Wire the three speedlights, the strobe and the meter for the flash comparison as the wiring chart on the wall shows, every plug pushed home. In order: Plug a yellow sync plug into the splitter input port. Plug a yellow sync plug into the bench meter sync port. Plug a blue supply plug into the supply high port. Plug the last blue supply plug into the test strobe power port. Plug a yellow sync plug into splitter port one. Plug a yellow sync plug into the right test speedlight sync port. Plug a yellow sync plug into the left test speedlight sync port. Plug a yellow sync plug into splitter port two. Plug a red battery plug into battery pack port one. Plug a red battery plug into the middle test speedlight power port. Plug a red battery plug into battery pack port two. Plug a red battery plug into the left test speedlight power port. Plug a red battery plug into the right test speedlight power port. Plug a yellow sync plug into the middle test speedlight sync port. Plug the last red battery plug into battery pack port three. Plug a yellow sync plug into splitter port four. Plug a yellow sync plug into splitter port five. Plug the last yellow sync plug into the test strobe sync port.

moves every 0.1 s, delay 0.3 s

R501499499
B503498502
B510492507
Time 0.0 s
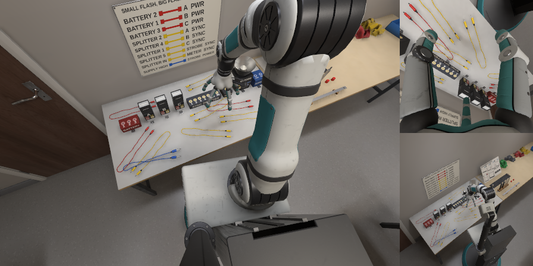C564 R525665385500600500401500483158t500410647i585472647m553573647r447573647l415472647e536535309

B519484513
B528476519
B537469525
B543464529
B548461532
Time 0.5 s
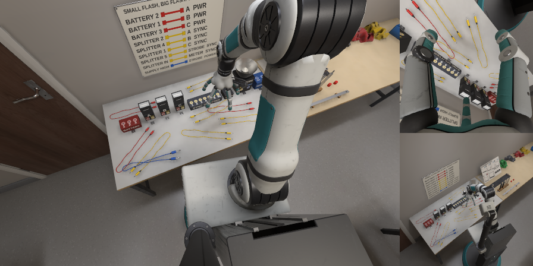C563 R526664386500600500401500483158t500410647i585472647m553573647r447573647l415472647e537535310

B550460534
B550460534
B548461533
B544464530
B539468526
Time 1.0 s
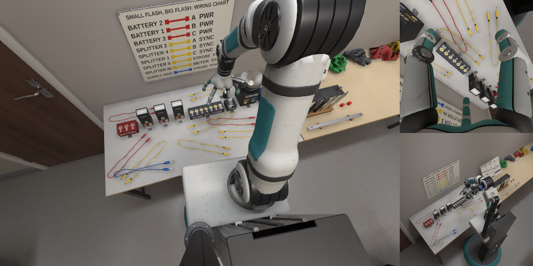C564 R525665385500600500401500483158t500410647i585472647m553573647r447573647l415472647e534535306

B531474521
B522482516
B512490509
hold
hold
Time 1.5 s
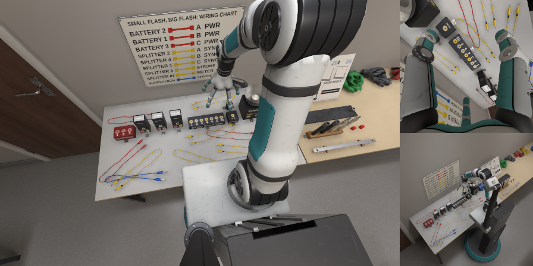C564 R525665384500600500401500483158t500410647i585472647m553573647r447573647l415472647e535535306

hold
hold
hold
hold
hold
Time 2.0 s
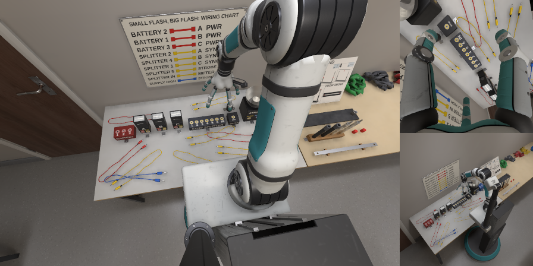C564 R525665385500600500401500483158t500410647i585472647m553573647r447573647l415472647e536535309

hold
hold
hold
R499501502500507500500t500503500i497501500m498498500r502498500l503501500
R496503505500514500500t500506500i494502500m496495500r504495500l506502500
R493507509499522501500t500509500i491503500m495493500r505493500l509503500
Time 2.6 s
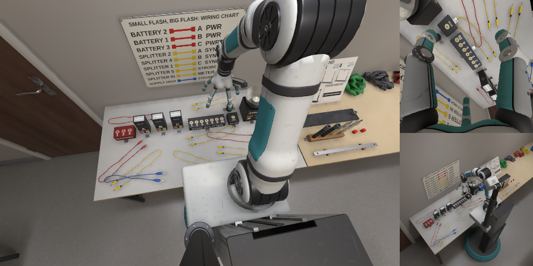C564 R525665385500600500401500483158t500410647i585472647m553573647r447573647l415472647e536535309

R490511513499528501500t500510500i491503500m494492500r506492500l509503500
R489516514499531500500t500509500i490503500m494491500r506491500l510503500
R488519515499531500500t500507500i490503500m494491500r506491500l510503500
R488520515498531500500t500505500i490503500m494491500r506491500l510503500
R488521515498531499500t500505500i490504500m494491500r506491500l510504500
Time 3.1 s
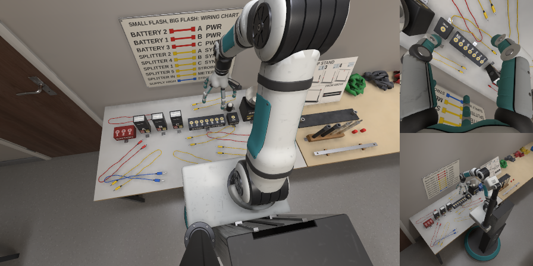C564 R523667388499600499400500508148t500418647i577475647m548566647r452566647l423475647e534538314

R488522515499530499500t500506500i490504500m493491500r506491500l510504500
R488523515499530499500t500507500i490504500m493491500r507491500l510504500
R488524515499531500500t500508500i489503500m493491500r507491500l511503500
R488525515499531499500t500509500i489503500m494491500r507491500l511503500
R488525516499531499500t500509500i489503500m493491500r507491500l511503500
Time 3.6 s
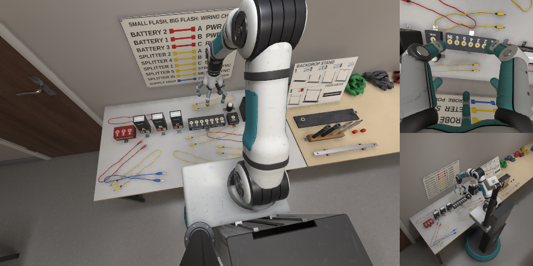C564 R515680397500600495425503566115t500430647i561481647m537551647r462551647l439481647e530547327

R488525516500530499500t500509500i489504500m493491500r507491500l511504500
R488525515500530499500t500509500i489504500m493490500r507491500l511504500
R488526515500531499500t500510500i489504500m493490500r507490500l511504500
R488527515500531499500t500510500i489504500m493490500r507490500l511504500
R488527515500530499500t500511499i489503499m493491499r507490499l511504499
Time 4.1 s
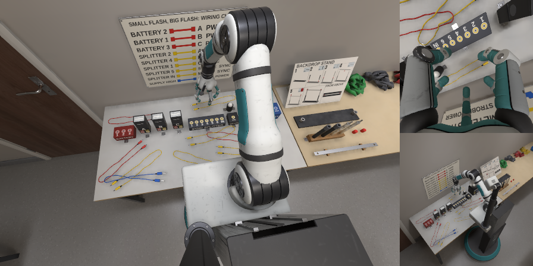C564 R508693406499600493472506596084t500444647i545485647m527538647r473538647l455485647e526560338

R488527515500530499500t500511499i488503499m493491499r507490499l512503499
R488528515500531499500t500511500i494502500m497495500r503495500l506501500
R488528515501531499500t500511500i495502500m497496500r503496500l505501500
R488529514501531500500t500511500i496501500m498497500r502497500l504501500
R489529514501531500500t500506500i498500500m499499500r501499500l501501500
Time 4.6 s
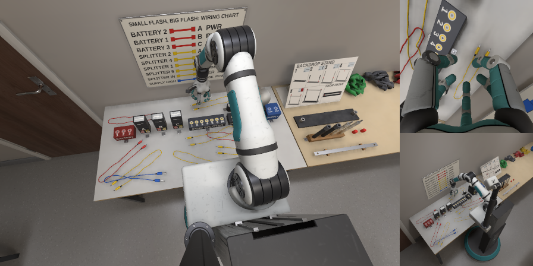C564 R501708414498600493528507596049t500460646i528491647m517524647r483523647l472491647e521575347

R490530514501531500500t500503499i493502498m496494498r504494498l507503498
R489531514501531500500t500501500i499501500m499499500r501499500l501501500
R490530513501530500500t500504500
R492525510501525501500t500503499i497501499m498498499r502498499l503501499
R495519506501518501500t500501500i501500500m501501500r499501500l499499500
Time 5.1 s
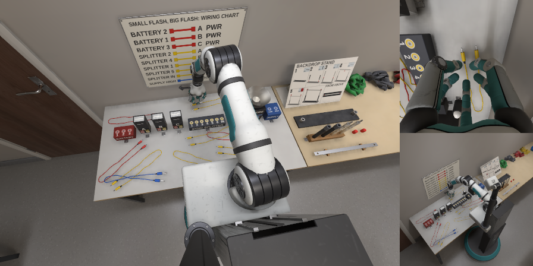C564 R494725423496600495576506564033t500473646i522493646m514519646r486519646l478493646e518593353

R498510502501510500500i499500500m500499500r500500499l501500500
R500502500501503500500t500500501i502499501m501502501r499502501l498499501
Rr499501501
Rt500501500
hold
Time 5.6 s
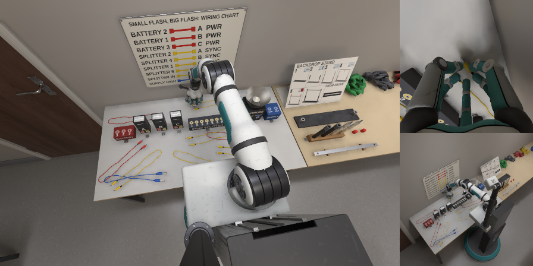C564 R490737427495600498595506530029t500476646i520494646m513518646r487517646l480493646e516607355

hold
hold
R502498499
hold
R501498499
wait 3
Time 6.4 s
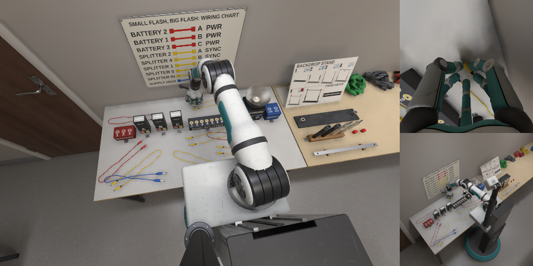C564 R490737428494600498595506530030t500477646i521493647m513519647r486519647l478493647e516606355

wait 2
R501503500
R501508500
R501510500
R501509500
R500507499
R499506498
R500504498
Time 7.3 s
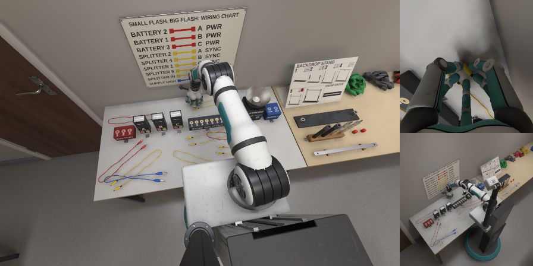C564 R490740428494600498595506530030t500477646i521493647m513519647r486519647l478493647e516609356

R501504499
hold
Rt500500501
Rm501500500
hold
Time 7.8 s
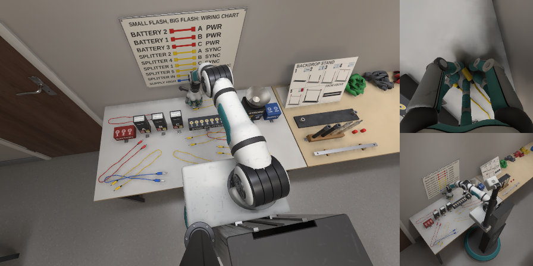C564 R489742428494600498595506530030t500477646i521493647m513519647r486518647l478493647e516612356

hold
Rt500499501r500501500
hold
R502502498
R502500498
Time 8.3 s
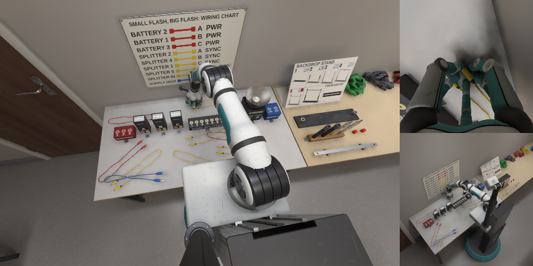C564 R489742428494600498595507530030t500478646i521493647m513519647r486518647l478493647e516612356

R502499498500506499500
R502500497500511500500
R502500496500514500500
R502499496500513500500t500501500i498501500m499499500r501498500l502501500
R500499497500508500500t500503499r500499500
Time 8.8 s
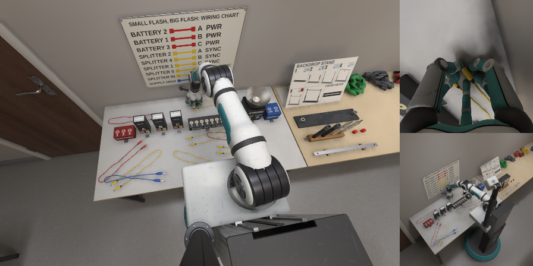C564 R489742428494600498596506527031t500476647i521493647m514519647r486519647l478493647e516611356

R500499498500503501500i498501499m498499499r501498499l502501499
R501498499499501508500t500503499i498501499m498498499l502501499
R503497499499500515500
R505497500498500520500r501499500
R506497500498500523500
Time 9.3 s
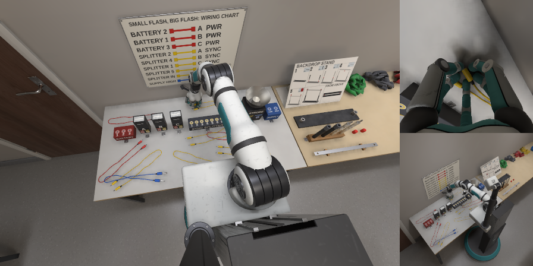C564 R489742427493600499599507510028t500478647i520494647m513518646r487518646l480494647e516610356

R506497501498500525500
R506497500498500525500t500501500
R506498500498500524500i499500500
R505498500498500522500l501500500
R503498500499500514500m499499500
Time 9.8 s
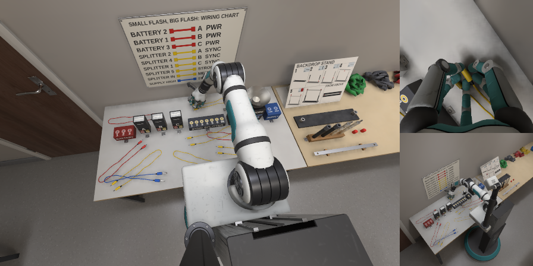C564 R490741426459591496591541508025t500480646i519494646m512517646r488517646l481494646e527611358

R502499499500500506500t500501500r501499500
hold
R501499499t500500501i501500501m499500501l499500501
Rt500501501m500501501r500501501
Rt500504500i497501500m500501500r500501500l503501500
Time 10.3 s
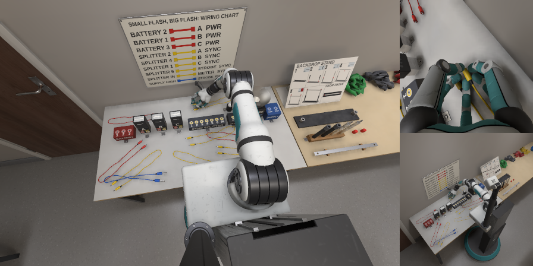C564 R491740427434575493575566507024t500481646i518494646m512516646r488517646l482494646e536620359

Rt500506499i495501500l505501500
Rt500506500i495501500l505501500
Rt500505500i495501500l505501500
Rt500505500i495502500l505502500
Rt500506500i495502500l505502500
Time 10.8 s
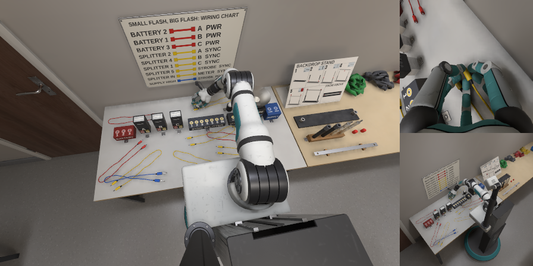C564 R491740427434575493574566507022t500485647i516495647m512517647r488517647l484495647e536620359

Rt500506499i494502499l506502499
Rt500507499i493502500l507501500
Rt500508499i492501501l508501501
Rt500508499i491501500l509501500
Ri490501498l510501498
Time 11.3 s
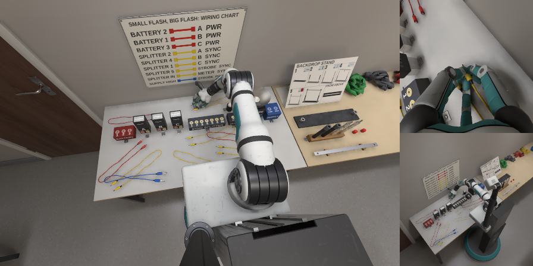C564 R491740427434575493574566507018t500491648i511498648m512517646r488517646l489498648e536620359

Rt500510496i489501495m497496498r503496498l511501495
Rt500523487i470507481m487482488r513482488l530506481
Rt500534475i455511463m478470474r521471474l545510463
R500494499t500537470i450512453m476468467r524468467l550510453
R501487499r523471469
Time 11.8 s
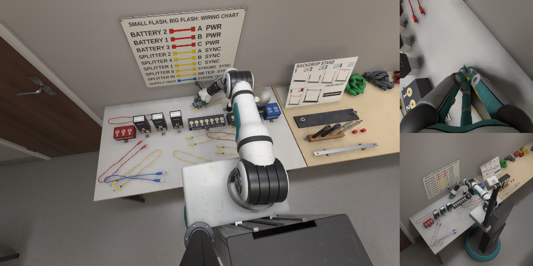C564 R491740427434575493574566507017t500494650i509501651m513517647r488517646l490500651e536620359

R501482499l550509454
R501481499t500533473
R500487499l550508454
R500494499
hold
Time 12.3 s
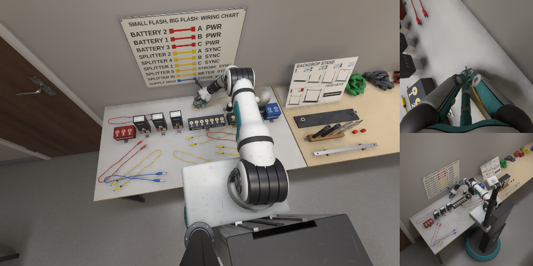C564 R491736427434575494574566507006t500500647i508504650m511513645r489512644l492503650e536616359

hold
Rt500521485i466507476m485480483r516481483l534506476
Rt500504498i494501497m497496498r503496498l506501497
Rt500498499i501499498m501502500r499502500l499499498
Rt500491500i507494499m503505501r497506501l493495499
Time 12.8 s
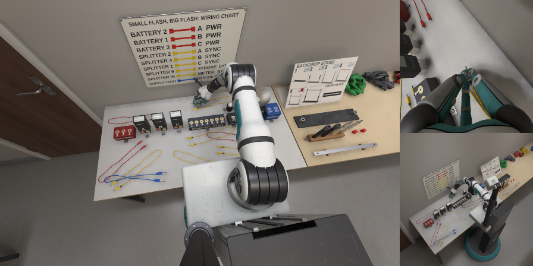C564 R491733427434575494574566507006t500500647i508504650m511513645r489512644l492503650e536613359

Rt500490498i508494498m504508500r496508501l492494498
Rt500487499i507494497m505509501r494510501l493494497
Rt500487499i508494498m507511501r493511501l492494498
Rt500488500i509495499m507510501r493511501l491495499
Rt500490500i510495500m506509500r494509500l491496500
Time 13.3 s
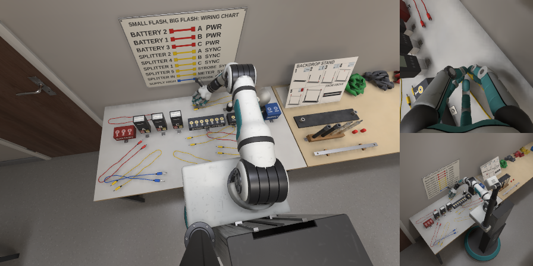C564 R491733427434575493574566507021t500491647i513499649m514518646r486518646l486499649e536613359

Ri507497500r497505500
Rm501502500r499502500
Rm500499500r501499500
Rt500499500m499498500
Rm498498500r501498500
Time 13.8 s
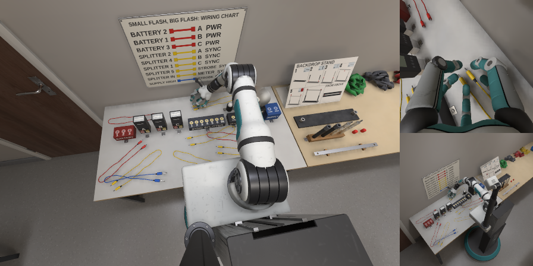C564 R491733427434575493574566507054t500473647i525492647m523532647r477532647l475492647e536613359

Rm498498500r502498500
Rm498498500r502498500
Rm498497500r502497500
R501499496499500499500t500503500i497501500m499498500r501498500l504501500
R503498487496500495500t500505500i495501500m497496500r503496500
R503497479494499489500m496494500r504494500
R502497476493497481500m494492500r506492500
R501499478494496475500t500503499i496501499m498498499r502498499l504501498
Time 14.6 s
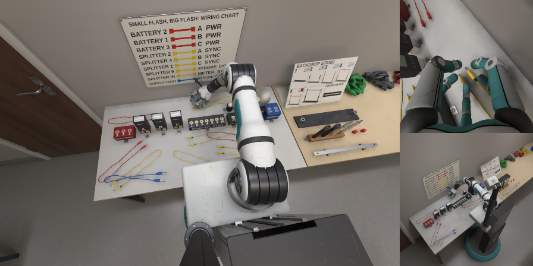C564 R491733425435576492575565506047t500473647i526492647m520528647r480528647l475492647e536612359

R500500488499497473500t500501500i500501500m499499500r500499500l501500500
R498501500504498474500m499498500r501498500
R496502513508498476500t500501499i498501499m499498499r501498499l502501499
R495502522510498480500t500499500i501499500m498497500r503497500l499500500
R495502525510499487500r502498500l499500500
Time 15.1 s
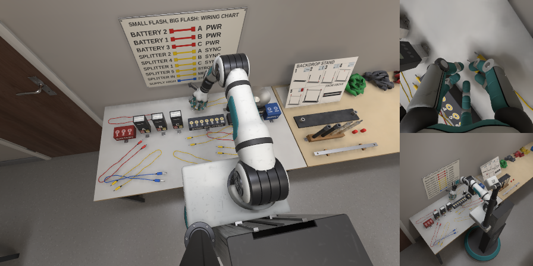C564 R493733416468594485594533506035t500478646i521493646m516522646r484522646l479493646e527601357

R496501520508500493500
R499500510505501497500
hold
hold
hold
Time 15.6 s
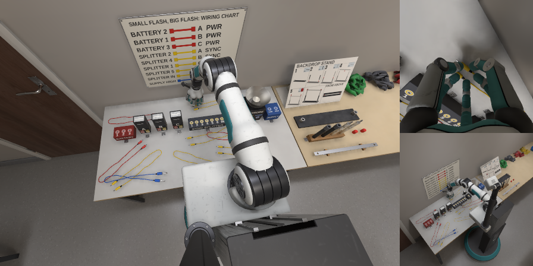C564 R491735427494600498599507510031t500477646i522493646m514519647r486519646l478493646e517603355

hold
hold
R502498499500497500500t500503500i497501500m498497500r502498500l503501500
R503497499500492500500t500505500i496502500m497496500r502496500l505501500
R505495500501484500500i496502500m497496500r502496500
R507494501502477499500t500505500i495502500m497496500r503496500l505502500
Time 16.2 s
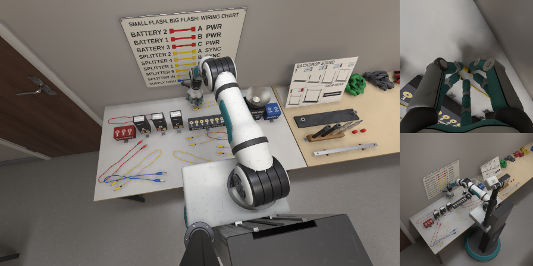C564 R491735427494600500599506509030t500477646i522493646m514519647r487519646l478493646e517603355

R509494501502473499500t500505500i495501500m497496500r503496500l505502500
R509496500501472499500t500505500i495501500m497496500r503496500l505502500
R510497500501472499500t500505500i495501500m497496500r503496500l505502500
R510497501501472499500t500505500i495502500m497495500r503496500l505502500
R510498501501472499500t500505500i495502500m497495500r503496500l506502500
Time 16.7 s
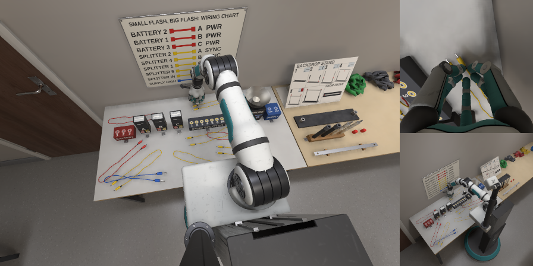C564 R494733428495600500589504545016t500485647i516495647m509513647r490513647l485495647e518601355

R509498501501472500500t500505500i494502500m496495500r503495500l506502500
R509499501501471500500t500506499i493502500m495493501r504494499l508502501
R509499501501471499500t500506499i491503501r505493501
R510500501501472499500t500506497i491503496m494492495r505492497l510503496
R510500501501472499500t500508496i489503493m493490495r506491493l513504495
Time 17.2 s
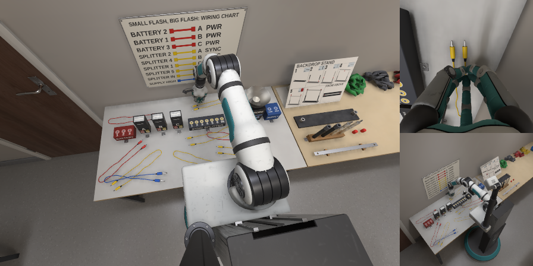C564 R499732428497600499554502584006t500490648i511496649m506509649r493510649l489497649e520601355

R510501501501472499500t500509496i489504494m493490495
R509501500501472499500t500508496
R508502500500472499500i490504495r506492494
R508503500500474499500t500507496m493491495r506492495l511503495
R506503500500481499500r507491495l511504495
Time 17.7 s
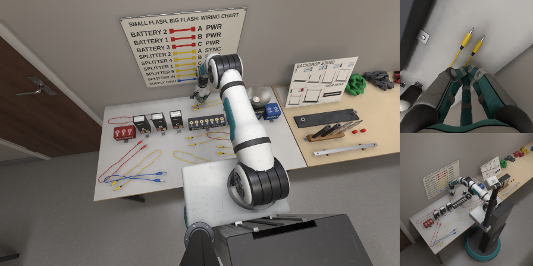C564 R503733430499600500504500600004t500491649i510497650m505507651r494509649l491498651e521601356

R504502500500489500500t500507496i491504495m492491495
R502501500500495500500r506491495l510504495
Rm493491495
Rt500506496
Ri492504495r506491494
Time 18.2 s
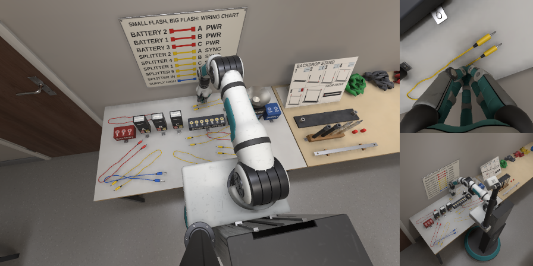C564 R506735430500600500470500595003t500491649i510497650m505507651r494509649l491498651e522603356

R501500499m494491495l508504496
R500507500r507491494
R500515500t500506496i492504495
R501517500i493504495m494491495l507504496
R501512500
R501505499m494491495r507491495
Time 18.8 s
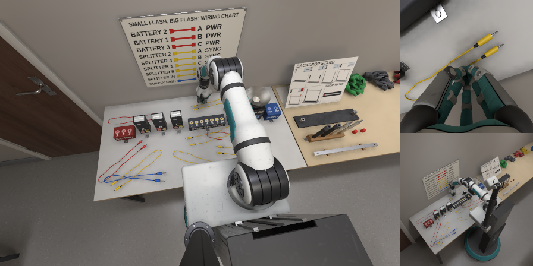C564 R506737430500600500469500595004t500490648i510496650m505507651r494509649l492498651e522604357

R500501498t500511494i484507491m489485490r511485490l515506491
R495502496t500523485i468512476m478470475r520472475l533512475
R489501494t500533474i456516457m470459455r526463456l547515455
R484501491t500533473i455516456m469459453r526462455l548515453
R481502489
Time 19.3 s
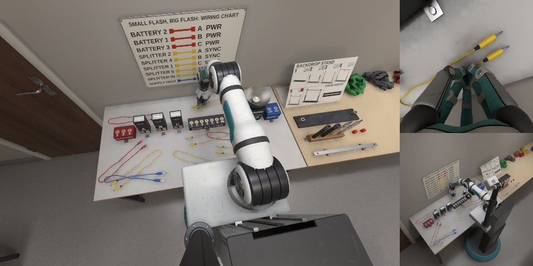C564 R506741431500600500469500595002t500491647i510496649m505506651r495509649l493499650e522609357

R480501488
R480501488l548514454
R482501490i455516456
R486501491t500532475
R492502494l549514453
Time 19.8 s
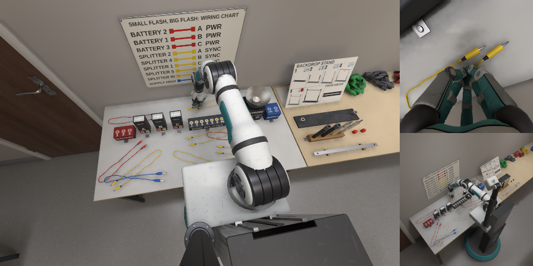C564 R497741427500600500469500595000t500493646i509496649m504504650r496509648l494500650e518607356

R497501496t500531476i456515458m470460455r524463457l548513456
R500496498t500522483i465512470m477470470r519471470l537510470
R500489498t500511493i481507487m488485487r509483488l516503489
R501482499t500497499i500501496m501503496r499498497l498498496
R501480499t500493500i505499497m504507497r496503498l493496496
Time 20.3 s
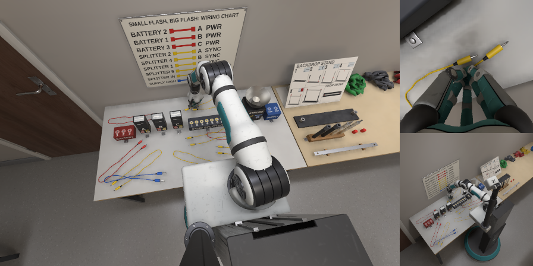C564 R492741424500600500469500595000t500494647i509496649m504505650r496509648l494500650e514607355

R501487499500501500500t500491499i507498497m506509497r495505498l488495498
R501494499t500489500i508498499m506510499r494507499l489496499
Rt500491500i508498500m506509500r494507500l491497500
hold
Rm502503500
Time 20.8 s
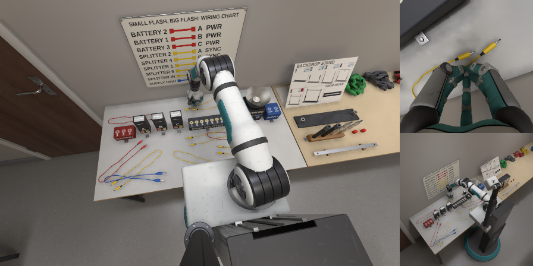C564 R492734424500600500470500595011t500486646i514495647m508510647r492512647l487496647e515600354

Rl499499500
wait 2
R499497498500507501500
R497495497500515501500
R493494496500524501500
R491495495500530501500
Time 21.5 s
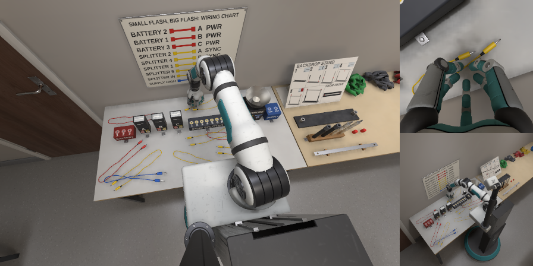C564 R492734424500600500470500595030t500477646i521493647m513519647r486519647l478493647e515600354

R490496494499532501500
R490497494499531501500
R490498495499531501500
R490499495499532501500
R490500495498532502500
